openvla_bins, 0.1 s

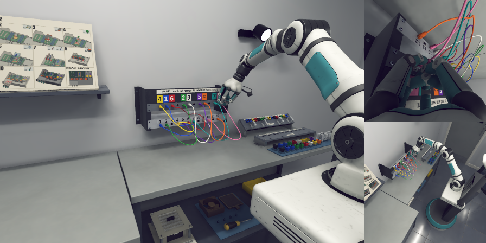R 226 -99 1071, -45 82 34, -82 -24 -52, 7, tips 0 -6 144, -15 4 114, 5 11 149, -8 14 151, 20 7 89. Base. Camera 1308, 2 -96 -27

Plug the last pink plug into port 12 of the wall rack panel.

129 128 129 128 128 128 0 128 128 128 128 128 128 128 128 128 128 128 128 128 128 128 128 128 128
